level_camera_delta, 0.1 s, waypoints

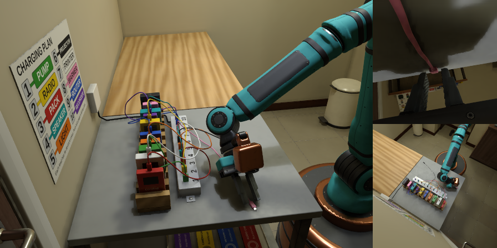R 148 579 545, 26 59 -77, 95 0 32, 22. Base. Camera 1399, -2 53 85, 100 4 0

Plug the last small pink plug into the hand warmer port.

R500500500500501500495 B500500500
